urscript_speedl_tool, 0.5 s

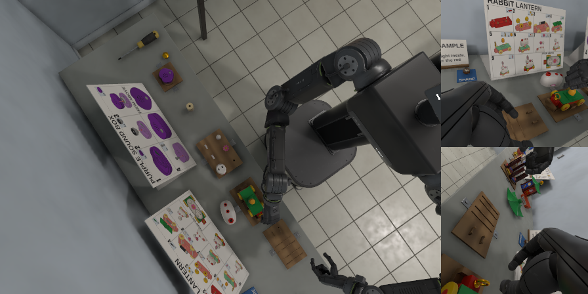R 178 1186 -158, -31 92 -23, 32 -13 -94, 7, tips 12 26 104, 13 53 105, 5 37 62, -8 35 54, -18 34 49. L 360 1131 -303, -21 65 73, 88 -20 44, 21, tips 13 -16 105, 13 -63 106, 5 -36 62, -9 -34 55, -18 -33 50. Base. Camera 2058, 1 100 9, 100 -1 0

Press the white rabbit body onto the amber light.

speedl(in_tool([0.000, -0.001, -0.003, 0.00, 0.00, 0.00]), a=5) # right
rq_move(233) # right
set_thumb([0.000, -0.002, 0.000]) # right
set_index([-0.001, 0.003, 0.000]) # right
set_middle([0.000, 0.000, 0.003]) # right
set_ring([0.000, -0.002, 0.003]) # right
set_little([0.002, -0.002, 0.002]) # right
speedl(in_tool([0.000, 0.000, 0.000, 0.00, 0.00, 0.00]), a=5) # left
rq_move(188) # left
set_thumb([0.000, 0.000, 0.000]) # left
set_index([0.000, 0.000, 0.000]) # left
set_middle([0.000, 0.000, 0.000]) # left
set_ring([0.000, 0.000, 0.000]) # left
set_little([0.000, 0.000, 0.000]) # left
set_base([0.000, 0.000, 0.000])
